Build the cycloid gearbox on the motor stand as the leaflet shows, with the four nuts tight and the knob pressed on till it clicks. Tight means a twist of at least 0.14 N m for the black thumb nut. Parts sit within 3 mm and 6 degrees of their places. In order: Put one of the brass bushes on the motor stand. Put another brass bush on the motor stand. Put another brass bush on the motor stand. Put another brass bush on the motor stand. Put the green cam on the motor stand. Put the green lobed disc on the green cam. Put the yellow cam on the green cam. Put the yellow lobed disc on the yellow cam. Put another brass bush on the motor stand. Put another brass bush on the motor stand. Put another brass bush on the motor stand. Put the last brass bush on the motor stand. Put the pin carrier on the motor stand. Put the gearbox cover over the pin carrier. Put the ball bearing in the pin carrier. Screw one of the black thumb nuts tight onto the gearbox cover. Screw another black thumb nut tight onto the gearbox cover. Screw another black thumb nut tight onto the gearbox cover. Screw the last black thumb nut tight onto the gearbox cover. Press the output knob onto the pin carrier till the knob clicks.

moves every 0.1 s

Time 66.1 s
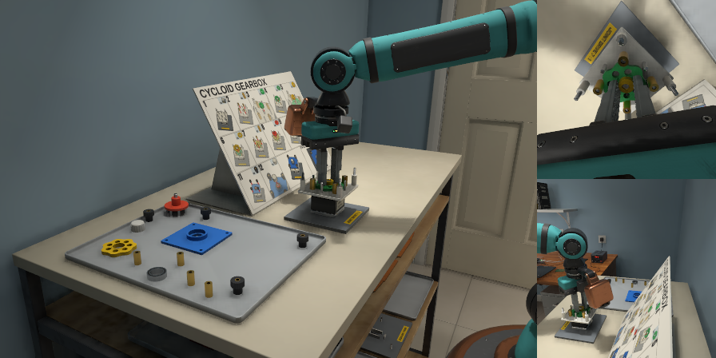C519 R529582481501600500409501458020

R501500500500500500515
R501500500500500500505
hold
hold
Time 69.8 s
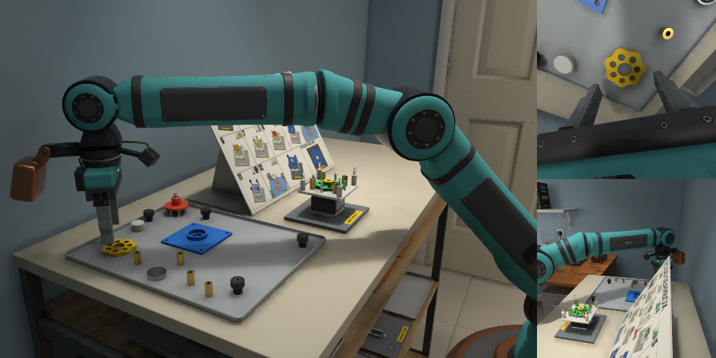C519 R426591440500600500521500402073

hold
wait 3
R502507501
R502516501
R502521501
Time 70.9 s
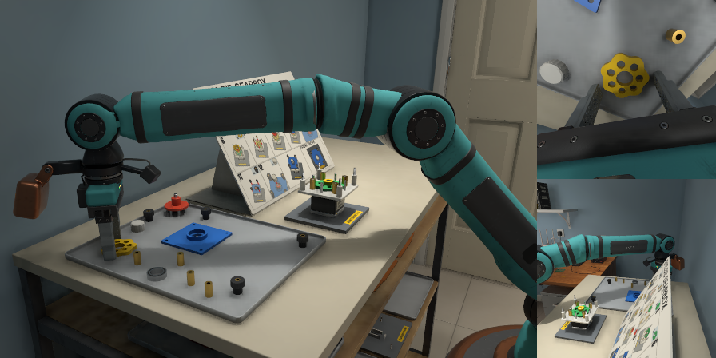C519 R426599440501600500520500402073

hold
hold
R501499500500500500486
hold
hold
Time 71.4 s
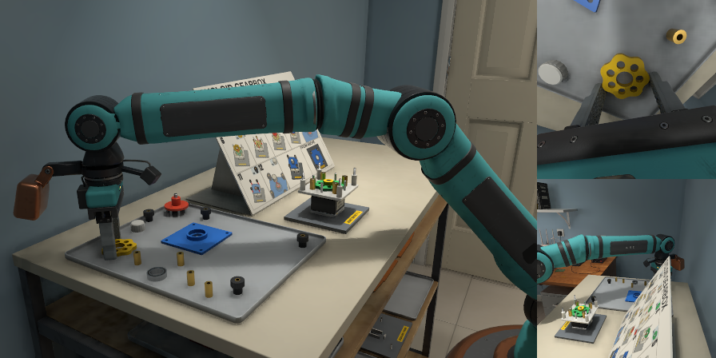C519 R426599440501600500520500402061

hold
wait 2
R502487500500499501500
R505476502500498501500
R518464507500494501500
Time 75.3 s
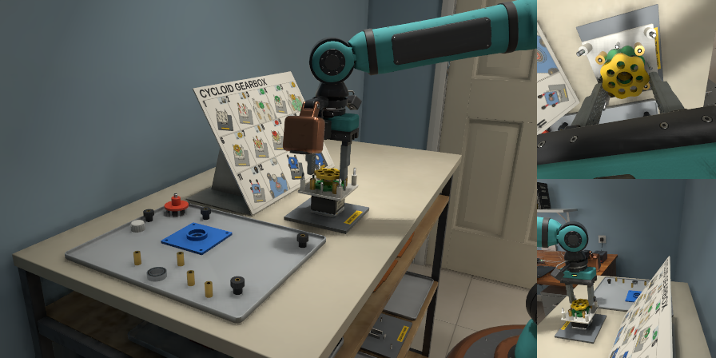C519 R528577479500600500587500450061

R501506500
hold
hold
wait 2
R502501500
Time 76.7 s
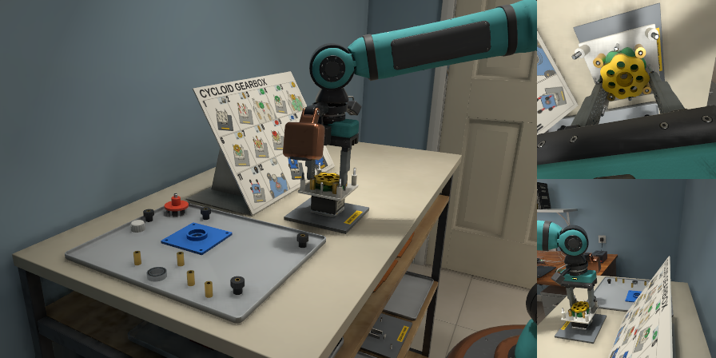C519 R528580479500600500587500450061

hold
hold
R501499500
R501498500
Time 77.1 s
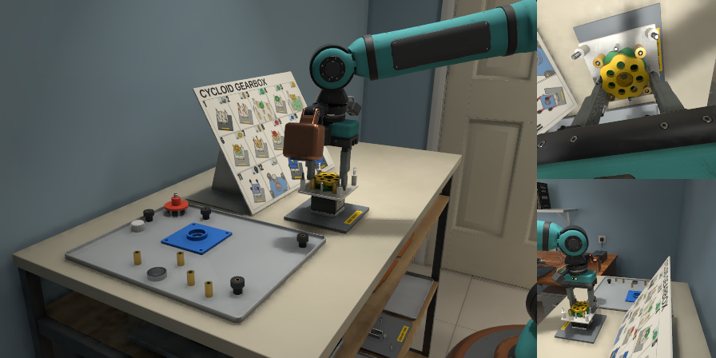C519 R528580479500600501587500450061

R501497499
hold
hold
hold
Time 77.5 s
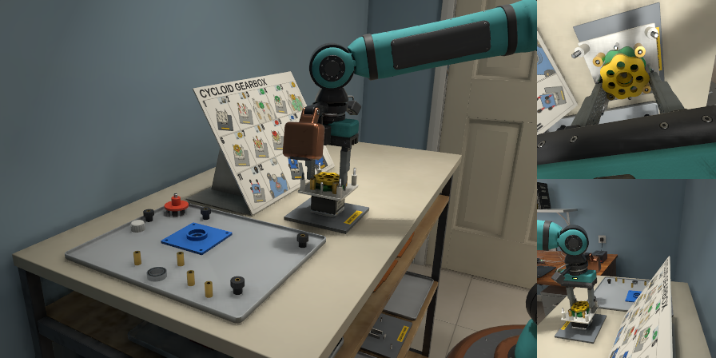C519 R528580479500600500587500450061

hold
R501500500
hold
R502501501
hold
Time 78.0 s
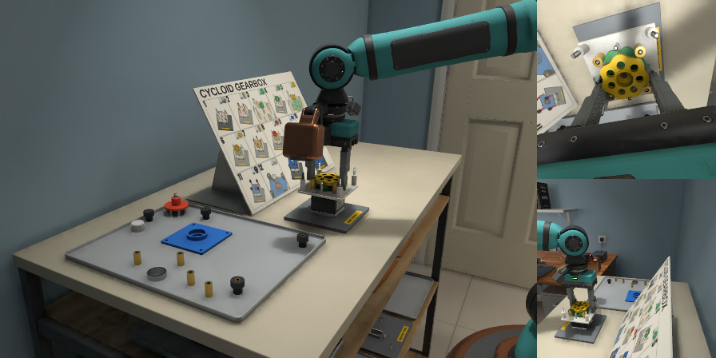C519 R528580479500600500587500450061

R502501502
hold
R501501501
R501502500
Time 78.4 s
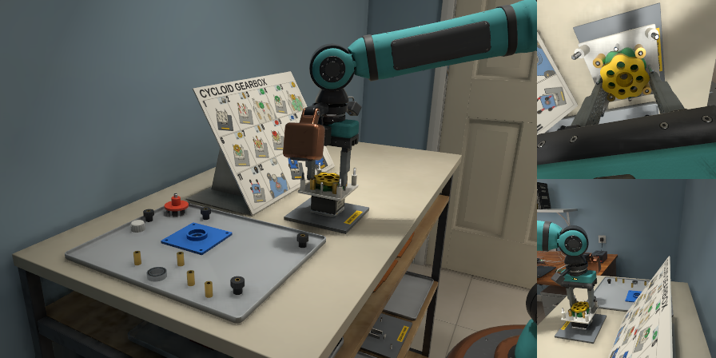C519 R528580479500600500587500450061

hold
hold
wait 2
R501500500
R501502500
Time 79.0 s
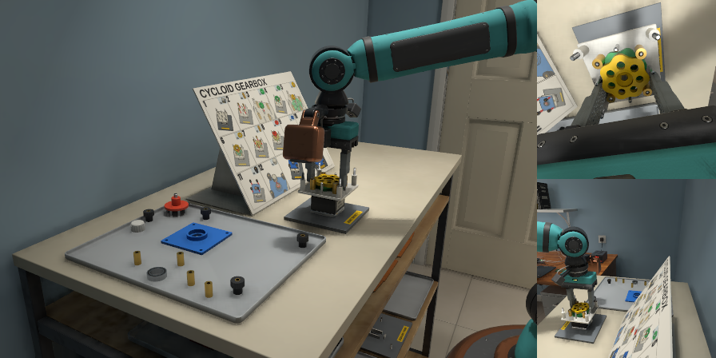C519 R528581479500600500587500450061

hold
R502501500500500500508
R502500500
hold
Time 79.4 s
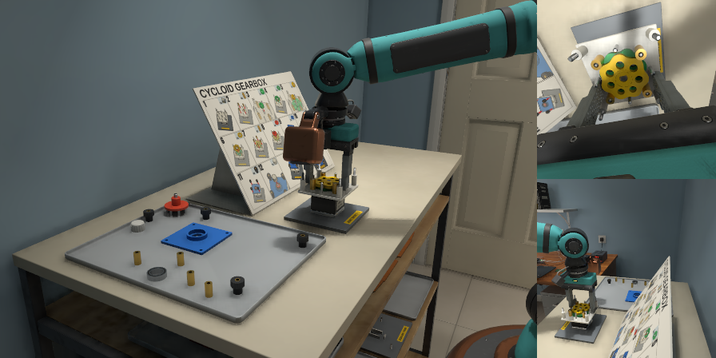C519 R528582479500600500587500450069

hold
R501498500
R501494500
R501487499
R500476499500501501500
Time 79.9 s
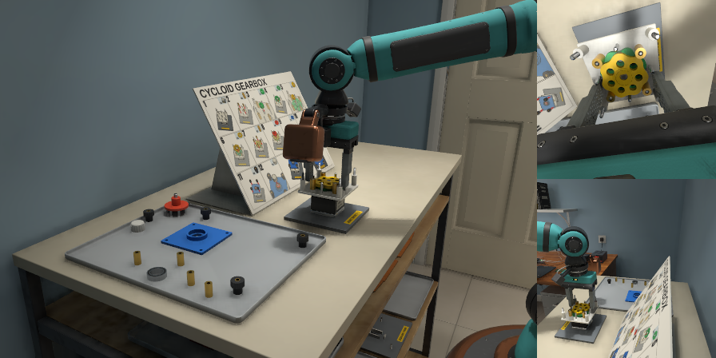C519 R528580479500600500587500450069

R498467497500502501500
R485464487500508500500
R469467475500513500493
R454477464500518500500
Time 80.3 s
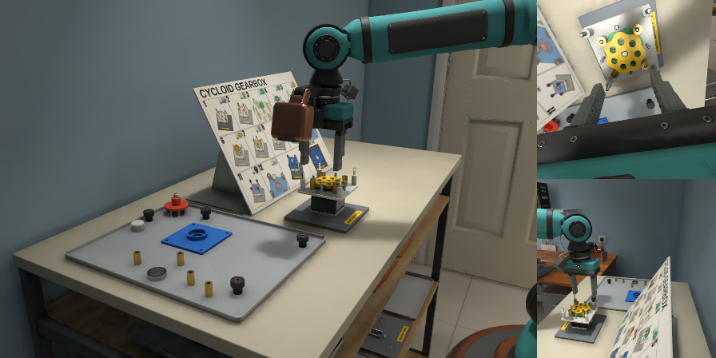C519 R522570474500600500582500443062

R446488457500520500492
R443497454500521500500
R442504452500521500494
R441509453499521500500
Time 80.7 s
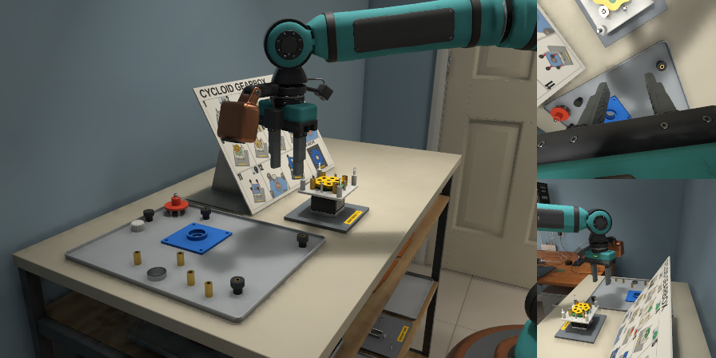C519 R504569460501600501567500426050

R442514453499521501494
R442518454499521501500
R443521454500521501494
R443522455500521501500
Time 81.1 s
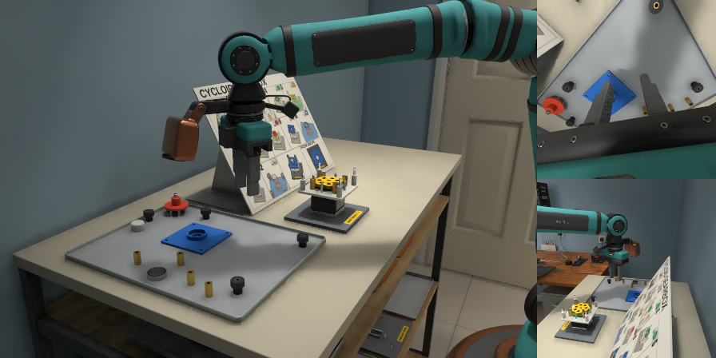C519 R485575446501600501548500412038

R444523454500521501493
R444524455500521501500
R447526456500521500494
R455528464499518500500
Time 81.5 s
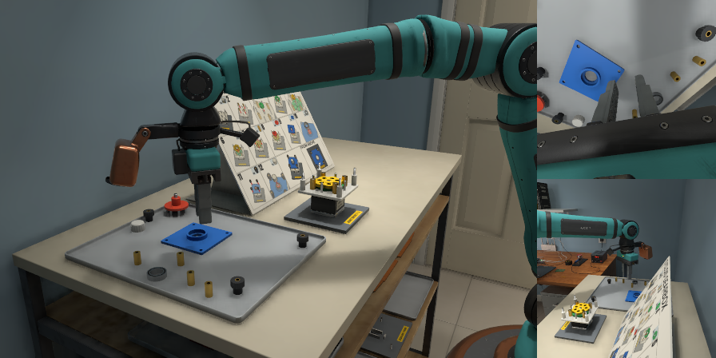C519 R470581434501600501530501405025

R466529472499515500497
R479524483499510501500
R489517490
R496509495500502501500
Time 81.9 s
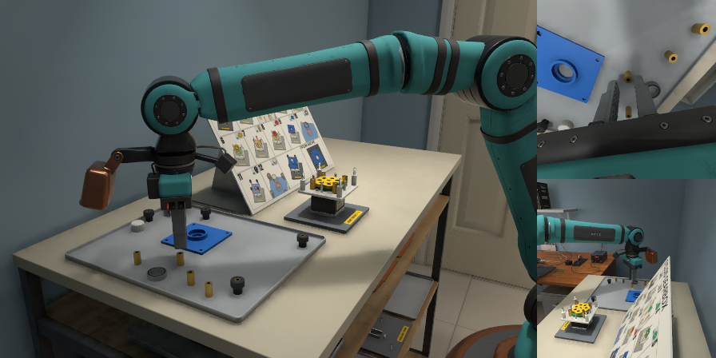C519 R460590427501600500516500401022

hold
hold
hold
hold
R501505501
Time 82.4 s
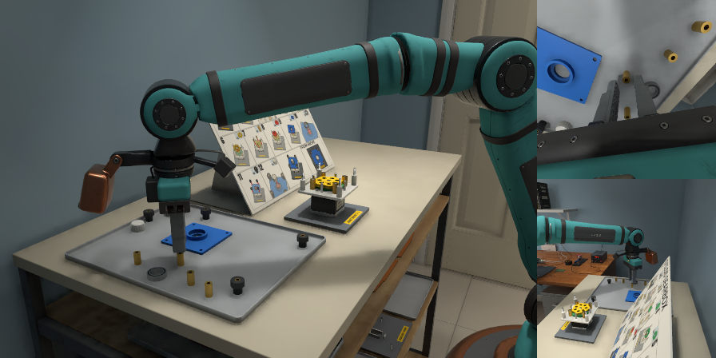C519 R460591426500600500516500401022

R501511501
R501513501
R501510500
hold
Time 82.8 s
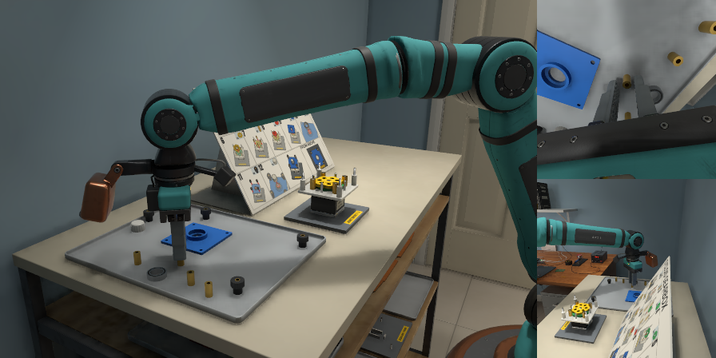C519 R460595427500600500516500401022

hold
hold
R501499500500500500478
hold
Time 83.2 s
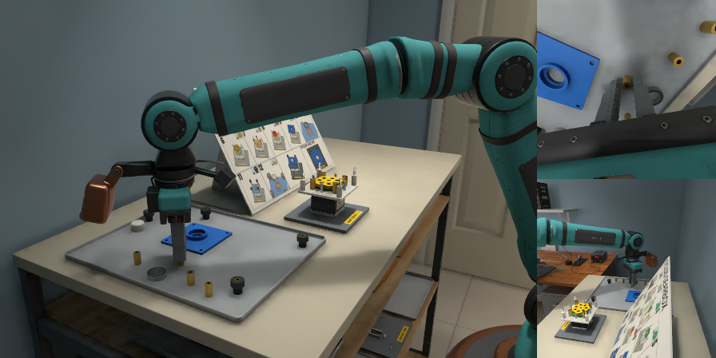C519 R460595426500600500516500401011

hold
hold
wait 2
R502487500
R504476502500501500500
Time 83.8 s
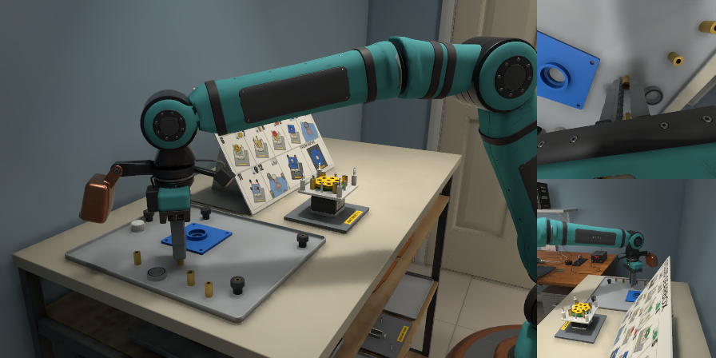C519 R460594426501600500516500401011

R515463512500503500500
R528458523500505500500
R541461535500506500500
R549467542500507500500
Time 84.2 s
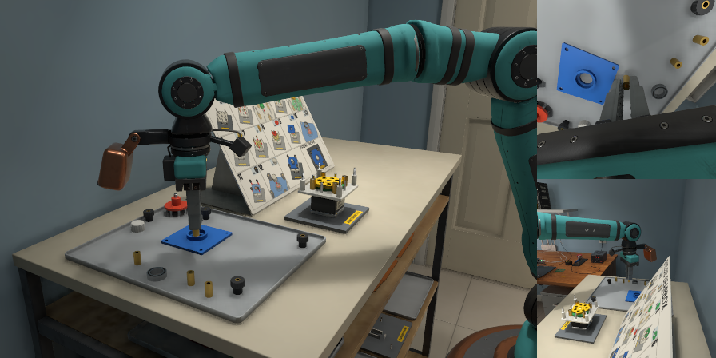C519 R468583433500600500511500401011

R554473546500507500500
R556476547500507500500
R557477547501507500500
R557477547501507500500
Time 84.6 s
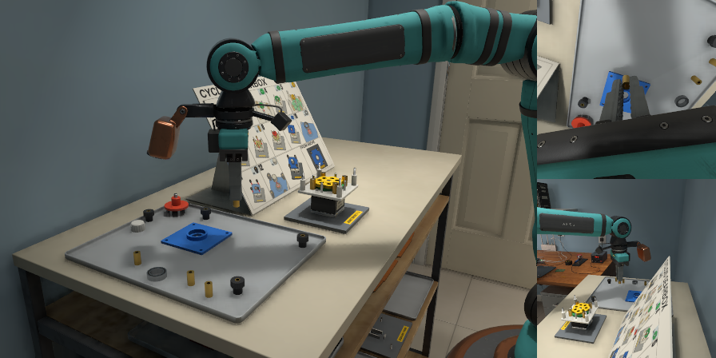C519 R483576446500600500505500400011

R557477548501507500500
R557477548500507500500
R557478549500507500500
R557479548500507500500
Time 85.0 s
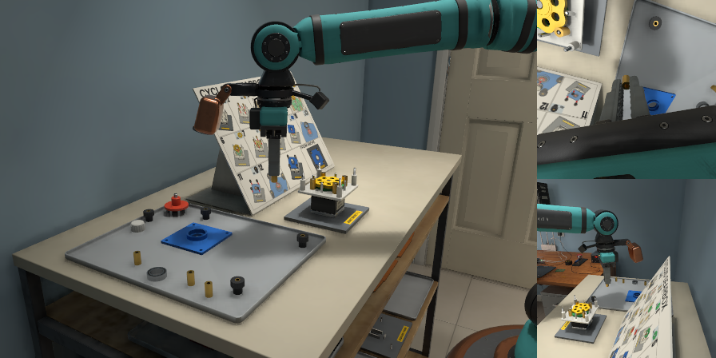C519 R502569463500600500496500400011

R557482548501507500500
R558485549501507499500
R559490549501507499500
R558495549500507499500
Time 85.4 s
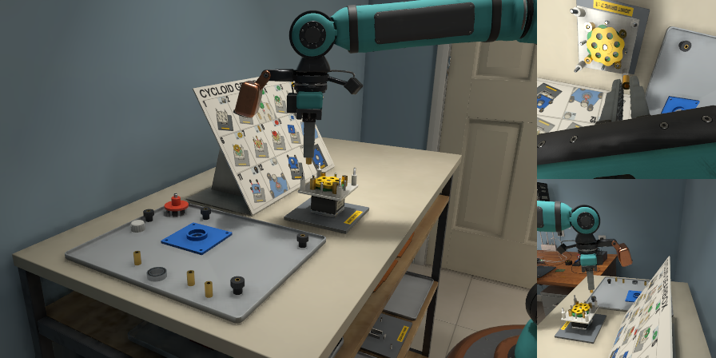C519 R520565478500600500488500401011

R551501543500506500500
R542507535501505500500
R529509524501503500500
R517509514
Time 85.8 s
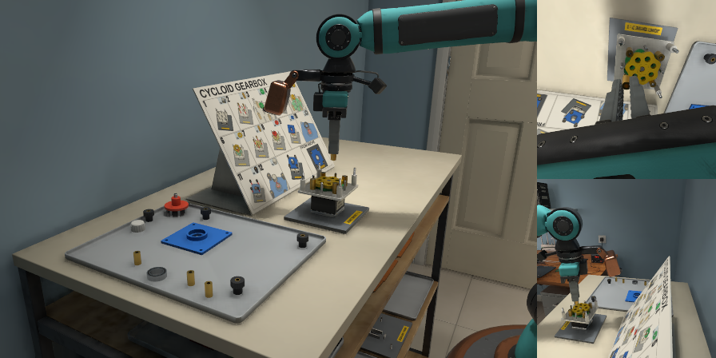C519 R532567488500600500483500401011

R508506507
hold
hold
R502499500
hold
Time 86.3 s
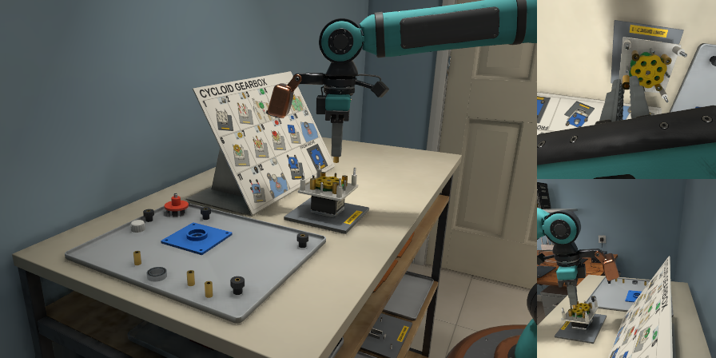C519 R534568490500600500483500401011

hold
R501508499
R501517499
R501521499
R502520499
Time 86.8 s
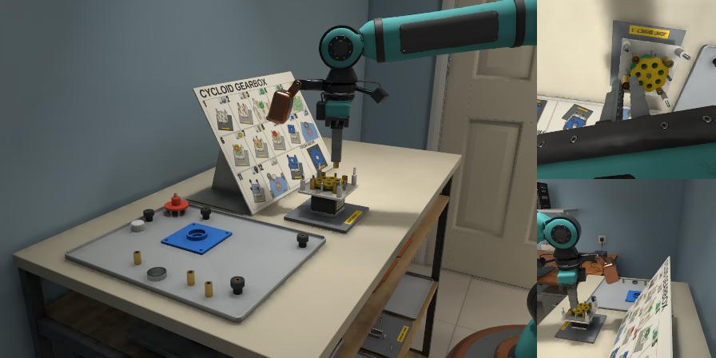C519 R534572489501600500483500401011

R502517499
R502515500
R501514500
R501511500
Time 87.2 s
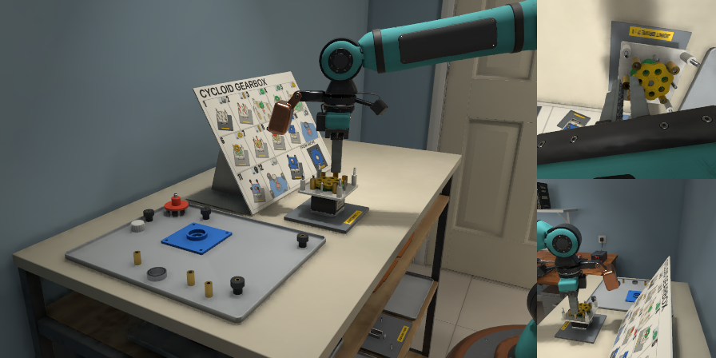C519 R534577489500600500483500401011

R501507500
hold
hold
hold
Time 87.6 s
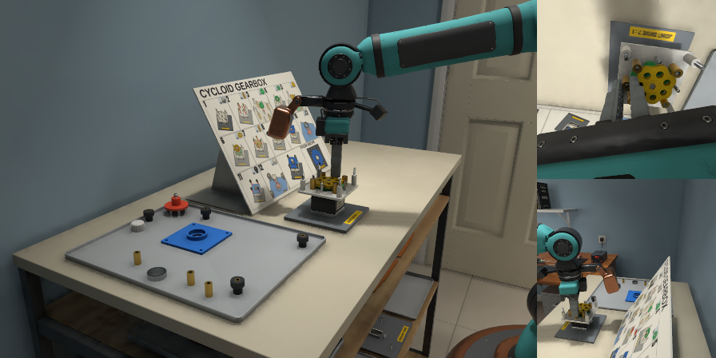C519 R534580489500600500483500401010

hold
hold
R501499500500500500515
R501499500500500500505
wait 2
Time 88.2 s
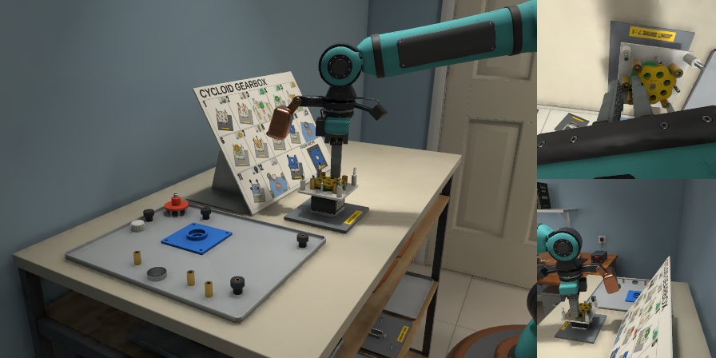C519 R534580489500600500483500401015

R502497500
R502488500
R500478498
R491468488
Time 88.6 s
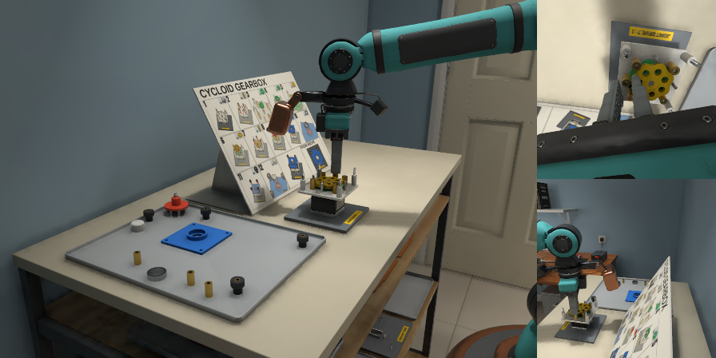C519 R534576489500600500483500401015

R481465476
R469472462
R461482452
R456492446
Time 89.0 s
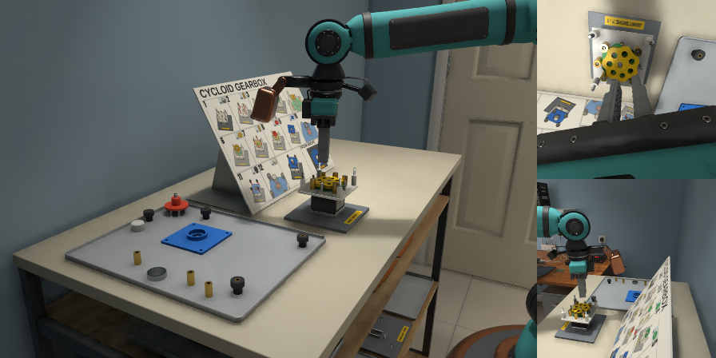C519 R524568478500600501483501401015

R455498444499500500503
R454503443
R454508443
R454511443
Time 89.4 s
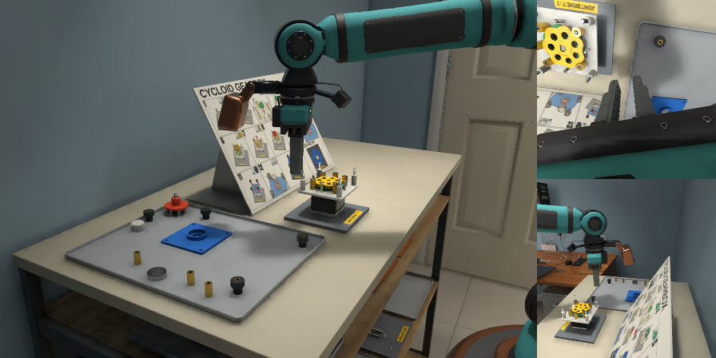C519 R509569460501600501483501401018

R454514443
R455515444
R455516444
R455517444
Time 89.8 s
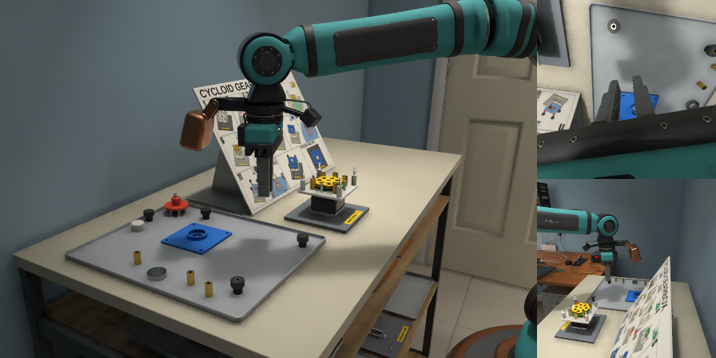C519 R494574443501600500483501401018

R455517444
R455517444
R455517445500500501503
R455518445
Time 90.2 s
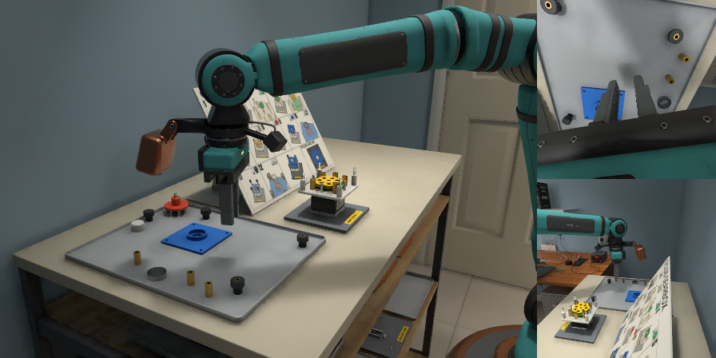C519 R480580426501600501483501401021

R457520447
R465523456
R474525467
R485521480
